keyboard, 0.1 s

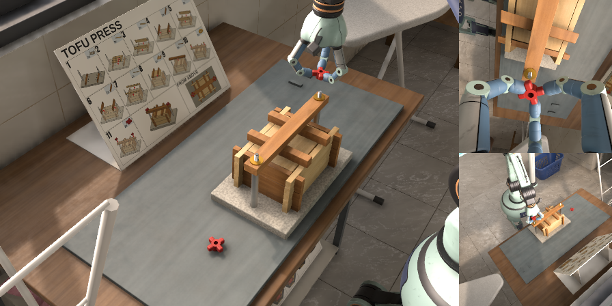R 195 635 939, 0 100 -1, -62 0 78, 26, tips 0 -22 132, 18 10 131, -18 9 132. Base. Camera 848, 1 68 74, 100 -1 0

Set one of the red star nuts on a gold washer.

> d1 f6 s1 x15
